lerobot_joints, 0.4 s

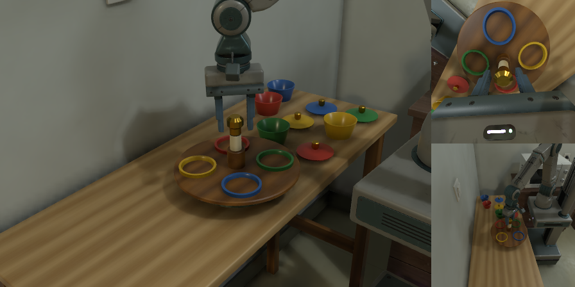R joints -50 19 -8 110 3 52 83, 391 311 148, 0 0 -100, 68 73 0, 48. Torso joints 439. Camera -190 932 574, 63 -61 -48, -71 -70 -5
{"j1.pos": -49.5, "j2.pos": 18.7, "j3.pos": -7.6, "j4.pos": 109.6, "j5.pos": 3.1, "j6.pos": 52.1, "j7.pos": 83.2, "grip.pos": 44, "t1.pos": 439.5}

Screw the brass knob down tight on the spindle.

{"j1.pos": -40.9, "j2.pos": 18.6, "j3.pos": 2.8, "j4.pos": 109.7, "j5.pos": -1.2, "j6.pos": 51.9, "j7.pos": 33.5, "grip.pos": 44, "t1.pos": 439.5}
